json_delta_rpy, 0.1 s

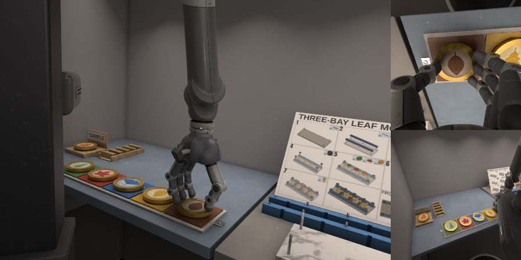R 55 -396 49, 0 0 -100, 83 56 0, 64, tips 0 -41 175, 30 41 178, 0 46 178, -30 39 178. Base. Camera -583 -176 358, 94 -30 -19, -29 -95 7

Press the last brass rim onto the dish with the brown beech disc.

{"arm": {"position": {"x": 0.3, "y": -0.2, "z": 0.0}, "rotation": {"roll": 0.1, "pitch": -0.1, "yaw": 0.0}, "grip": 0.32}}
